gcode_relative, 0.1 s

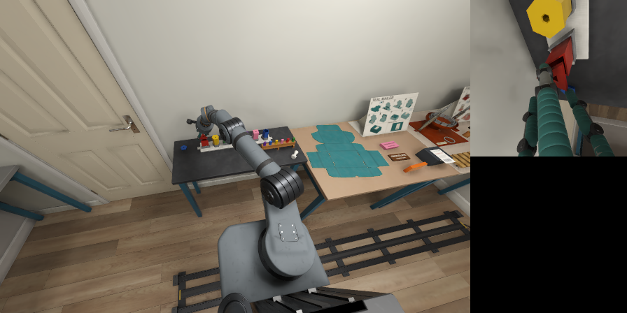R 818 262 130, 43 27 -86, -73 -46 -51, 56. Base. Head -9 52. Camera 14 157 883, 61 -10 -79, -16 -99 0

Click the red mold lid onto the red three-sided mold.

G91 G1 X-0.1 Y-0.8 Z-4.6 A0.0 B0.0 C0.3 S46.2
